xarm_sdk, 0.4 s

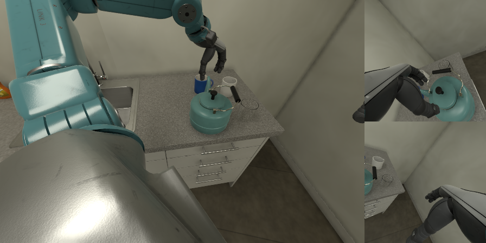R 408 40 399, 0 0 -100, 100 0 0, 96, tips 15 -12 123, 21 106 124, 4 106 125. L 438 388 276, 1 0 -100, -100 -9 -1, 64, tips 15 -7 124, 21 -86 125, 4 -86 125. Camera 93 66 518, 39 56 -73, 82 -57 0
right.set_servo_cartesian([407.7, 40.0, 398.6, -180.0, 0.0, 90.0])
right.set_gripper_position(850)
right.move_thumb(15.0, -12.0, 123.1)
right.move_index(21.2, 105.6, 124.3)
right.move_middle(4.0, 106.3, 125.3)
left.set_servo_cartesian([437.5, 388.1, 275.9, -179.7, 0.0, -84.7])
left.set_gripper_position(571)
left.move_thumb(15.0, -6.8, 124.4)
left.move_index(21.2, -86.4, 125.3)
left.move_middle(4.4, -86.1, 125.0)

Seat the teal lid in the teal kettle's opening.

finish()
